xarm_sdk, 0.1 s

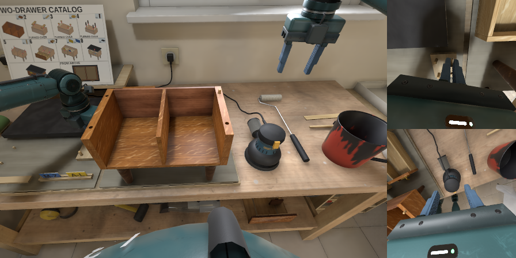R 599 -194 313, 0 0 -100, 1 -100 0, 60. L 487 411 79, 0 0 -100, -8 -100 0, 7. Base. Head 8 45. Camera 110 11 540, 70 10 -71, 14 -99 0
right.set_servo_cartesian([599.4, -193.8, 313.4, -179.9, 0.1, 0.6])
right.set_gripper_position(463)
left.set_servo_cartesian([487.1, 410.6, 78.7, 179.9, -0.1, -4.8])
left.set_gripper_position(50)
base.move(0.0, 0.0, 0.0)
head.move(7.9, 45.1)

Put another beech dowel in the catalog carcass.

right.set_servo_cartesian([599.2, -193.8, 313.5, -180.0, 0.1, 0.6])
left.set_servo_cartesian([487.1, 410.6, 124.7, 179.9, 0.0, -4.8])
left.set_gripper_position(0)
head.move(8.1, 45.1)
